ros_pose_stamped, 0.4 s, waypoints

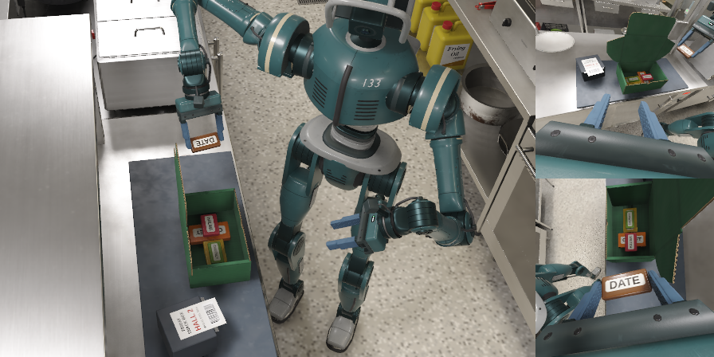R 319 -298 236, 26 32 -91, 77 -64 0, 79. L 483 142 298, 21 -79 -57, -97 -25 0, 50. Base. Camera 1425 387 1525, -61 -27 -74, -46 89 5
right_pose: {position: {x: 0.3192, y: -0.2980, z: 0.2358}, orientation: {x: -0.886, y: -0.412, z: -0.191, w: 0.091}}
right_gripper: {position: 0.0790}
left_pose: {position: {x: 0.4832, y: 0.1423, z: 0.2982}, orientation: {x: 0.702, y: -0.542, z: 0.366, w: 0.282}}
left_gripper: {position: 0.0500}
base: {forward: 0.0000, left: 0.0000, turn_left: 0.000}

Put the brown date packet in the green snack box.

right_pose: {position: {x: 0.4197, y: -0.2024, z: 0.1740}, orientation: {x: -0.881, y: -0.357, z: -0.288, w: 0.116}}
right_gripper: {position: 0.0731}
left_pose: {position: {x: 0.4829, y: 0.1422, z: 0.2984}, orientation: {x: 0.702, y: -0.542, z: 0.366, w: 0.282}}
